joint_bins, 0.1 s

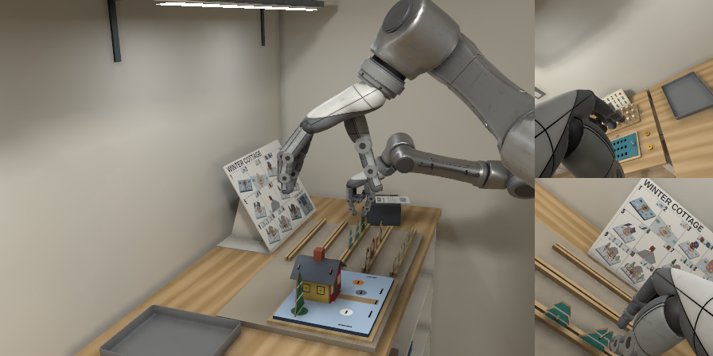R joints -4 41 7 106 28 -66 22, 524 -571 916, 4 -1 -100, 96 -28 4, 4, tips 16 35 135, 17 65 136, 7 47 81, -11 43 72. L joints 56 66 -35 133 61 -96 68, 589 251 1249, 0 0 -100, -100 0 0, 104, tips 9 10 133, 25 -112 135, 6 -113 135, -11 -113 131. Torso joints 850. Base. Camera 574 996 1465, 14 -95 -27, -99 -13 -3

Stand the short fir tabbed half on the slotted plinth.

128 126 127 124 126 132 127 11 128 128 128 128 128 128 128 128 128 128 128 128 128 128 128 128 128 128 128 255 128 128 128 128 128 128 128 128 128 128 128 128 128 128 128 128
